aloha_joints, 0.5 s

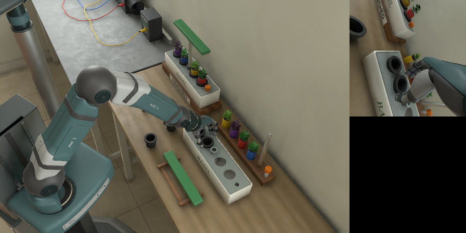R joints -64 32 111 -4 -30, 316 520 97, 32 -2 -95, 5 100 0, 59, tips 16 10 125, 21 84 126, 4 84 125. Torso joints 666. Base. Camera 661 -203 1154, -37 54 -76, 82 57 0
[-1.118, 0.553, 1.940, -0.063, -0.518, 0.62, 0.016, 0.010, 0.125, 0.021, 0.084, 0.126, 0.004, 0.084, 0.125, 0.666, 0.000, 0.000, 0.000]

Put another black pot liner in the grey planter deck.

[-1.222, 0.442, 1.995, -0.008, -0.515, 0.67, 0.016, 0.008, 0.125, 0.021, 0.086, 0.126, 0.004, 0.086, 0.125, 0.666, 0.000, 0.000, 0.000]
